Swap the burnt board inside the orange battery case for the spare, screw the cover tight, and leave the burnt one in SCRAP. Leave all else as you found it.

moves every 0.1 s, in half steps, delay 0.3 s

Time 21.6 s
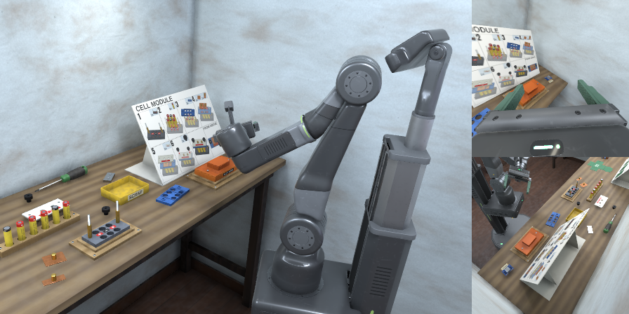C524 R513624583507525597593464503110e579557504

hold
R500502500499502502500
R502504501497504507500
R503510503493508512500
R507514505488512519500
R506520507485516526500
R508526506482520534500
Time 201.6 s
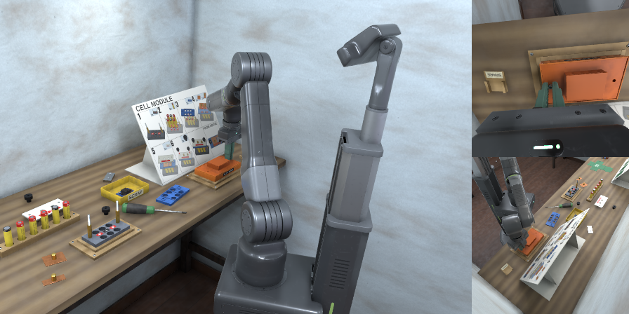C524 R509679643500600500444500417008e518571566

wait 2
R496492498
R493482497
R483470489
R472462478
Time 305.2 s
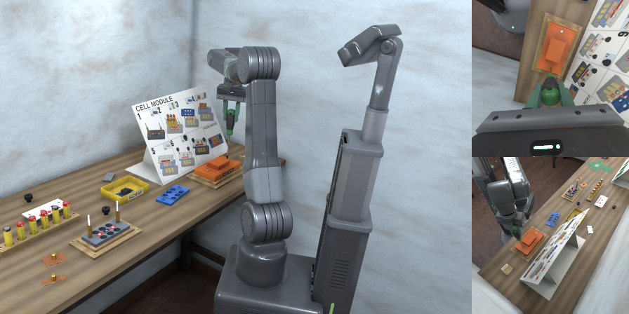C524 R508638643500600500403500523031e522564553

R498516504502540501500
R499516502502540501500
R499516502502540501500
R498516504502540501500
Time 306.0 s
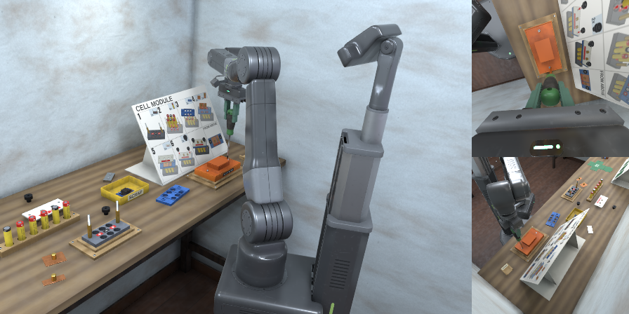C524 R508638643500600500432500573031e522564554

R499516502502538501500
R499514502503530499500
R499514502503520499500
R499514502502514501500
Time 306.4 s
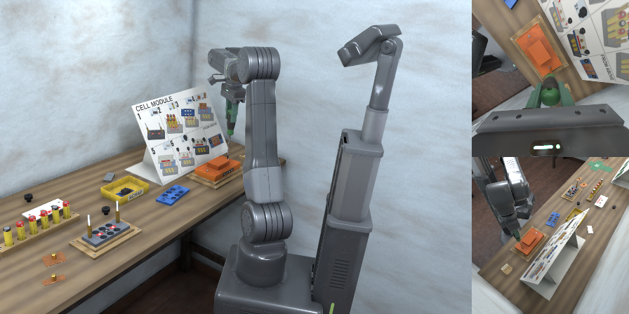C524 R508638644500600500457500590031e522564554

R499514502502514501500
R499514502503516499500
R499514502503514499500
R499514502503514499500
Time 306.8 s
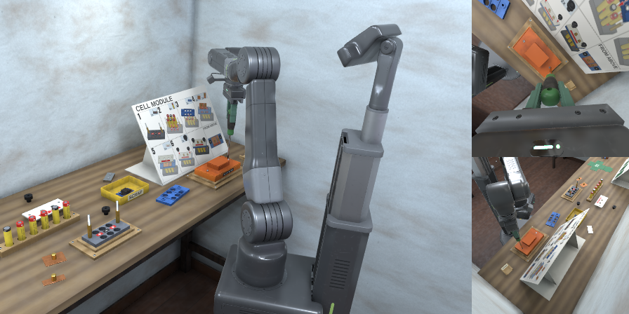C524 R508638644500600499472500596031e522564554

R499514502502514501500
R499514502502514501500
R499514502503514499500
R500514500503516499500
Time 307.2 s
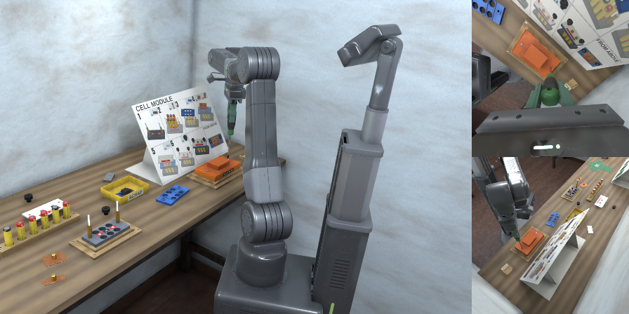C524 R508638644500600499482501598031e522565554

R500514500503518499500
R499514502503526499500
R499514502503534499500
R501514503502538501500
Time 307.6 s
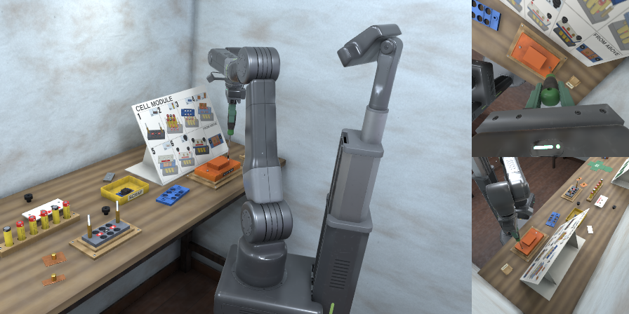C524 R508638644500600499491501600031e522565554

R502514501502538501500
R500514500503530499500
R500514500503520499500
R499514502503516499500
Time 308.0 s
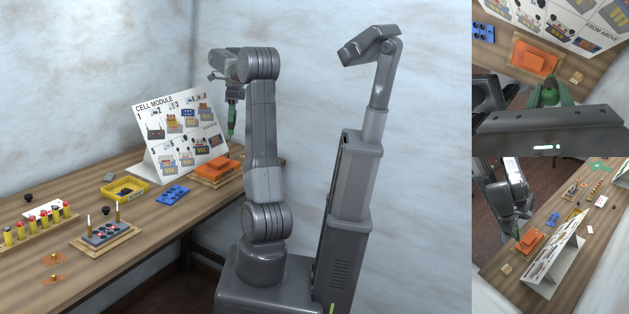C524 R508638644500600499514501599031e522565554

R499514502503514499500
R499514502503514499500
R502514501503514499500
R502514501503514499500
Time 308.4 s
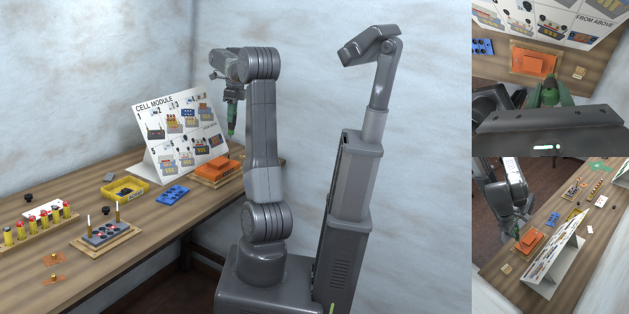C524 R509638644500600500531500595031e522564554

R499514502503516499500
R499514502501516498500
R499514502501514498500
R500514500503514499500
